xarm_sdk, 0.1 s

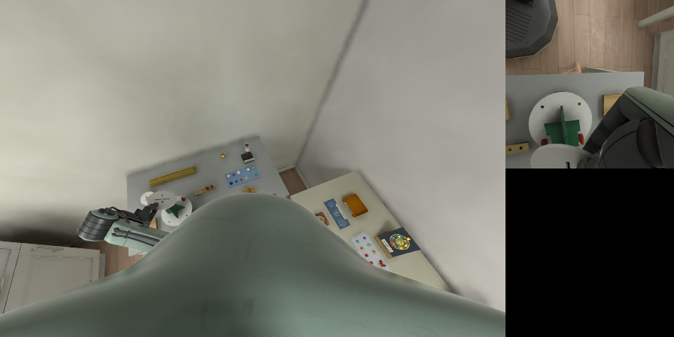R 312 421 1071, 81 -13 -57, -50 35 -79, 0, tips 19 47 148, 22 64 149, 8 54 75, -13 51 67. Base. Camera 97 0 1788, 49 0 -87, -1 -100 0
arm.set_servo_cartesian([311.8, 421.0, 1070.9, -126.0, 12.7, -108.4])
arm.set_gripper_position(0)
arm.move_thumb(19.4, 46.8, 147.6)
arm.move_index(22.3, 64.4, 149.1)
arm.move_middle(8.2, 54.3, 75.4)
arm.move_ring(-13.4, 51.4, 67.4)
base.move(0.0, 0.0, 0.0)

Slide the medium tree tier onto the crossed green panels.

arm.set_servo_cartesian([313.8, 420.1, 1065.8, -125.7, 10.2, -106.9])
arm.move_thumb(29.6, 69.6, 138.4)
arm.move_index(25.4, 46.5, 141.6)
arm.move_middle(8.2, 53.5, 75.5)
